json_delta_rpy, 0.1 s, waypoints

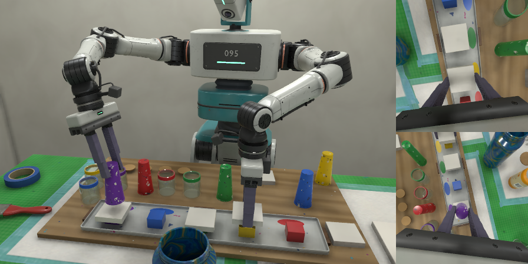R 609 -240 178, 6 25 -97, 97 -25 0, 37. L 574 116 84, -1 0 -100, -99 -10 1, 75. Base. Camera 1232 147 562, -90 -22 -37, -24 97 0

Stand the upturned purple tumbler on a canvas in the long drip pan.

{"right": {"position": {"x": 3.5, "y": -5.1, "z": -6.7}, "rotation": {"roll": -0.2, "pitch": -0.4, "yaw": -0.3}, "grip": 0.25}, "left": {"position": {"x": 1.0, "y": 0.1, "z": -7.5}, "rotation": {"roll": 0.0, "pitch": -0.4, "yaw": 0.0}, "grip": 0.54}, "base": {"forward": -0.1, "left": 0.0, "turn_left": 0.0}}
